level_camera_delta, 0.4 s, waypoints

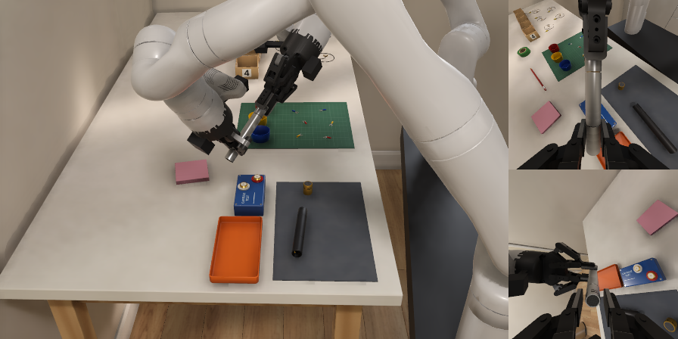R 6 503 948, -56 58 -59, 20 78 59, 29. L -61 555 874, 29 79 54, 78 13 -61, 19. Camera 730, -2 58 82, 100 4 0

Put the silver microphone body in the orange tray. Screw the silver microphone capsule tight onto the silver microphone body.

R500501500553445555500 L500499500500500500482
